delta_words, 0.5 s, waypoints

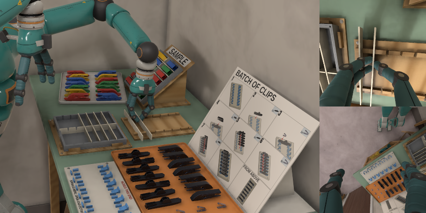R -274 432 1076, 0 100 0, 22 0 98, 126, tips 0 -75 146, 12 74 147, -12 74 147. L -36 714 1554, -9 100 -3, 94 10 34, 0, tips 0 10 146, 12 -8 147, -12 -7 147. Base. Camera 1545, 2 40 92, 100 -5 0

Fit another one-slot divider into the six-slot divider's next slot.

R right 0 tipaway 0i500500500 L left 1 up 9 tipaway 0 close 1t500471481i500523487m500521488 B499500500
